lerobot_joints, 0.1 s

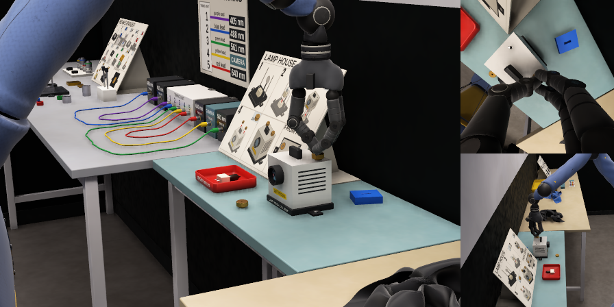R joints 143 3 -142 92 -41 51 -144, 800 12 141, 1 0 -100, 78 -63 1, 0, tips 0 -4 174, 15 4 177, -15 5 177. Torso joints 449. Base. Camera 170 -1401 525, 29 92 -25, 95 -31 -3
{"j1.pos": 143.3, "j2.pos": 3.3, "j3.pos": -141.9, "j4.pos": 92.2, "j5.pos": -40.8, "j6.pos": 50.7, "j7.pos": -144.3, "grip.pos": 0, "thumb_x.pos": 0.0, "thumb_y.pos": -4.4, "thumb_z.pos": 174.3, "index_x.pos": 15.2, "index_y.pos": 4.3, "index_z.pos": 176.6, "middle_x.pos": -15.2, "middle_y.pos": 4.7, "middle_z.pos": 176.5, "t1.pos": 448.7, "forward.pos": 0.0, "left.pos": 0.0, "turn_left.pos": 0.0}

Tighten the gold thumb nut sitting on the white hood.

{"j1.pos": 140.3, "j2.pos": 5.4, "j3.pos": -137.0, "j4.pos": 91.1, "j5.pos": -48.7, "j6.pos": 48.8, "j7.pos": -120.0, "grip.pos": 0, "thumb_x.pos": 0.0, "thumb_y.pos": 6.9, "thumb_z.pos": 169.8, "index_x.pos": 15.2, "index_y.pos": -4.7, "index_z.pos": 173.1, "middle_x.pos": -15.2, "middle_y.pos": -3.8, "middle_z.pos": 173.0, "t1.pos": 448.3, "forward.pos": -0.1, "left.pos": 0.0, "turn_left.pos": 0.0}
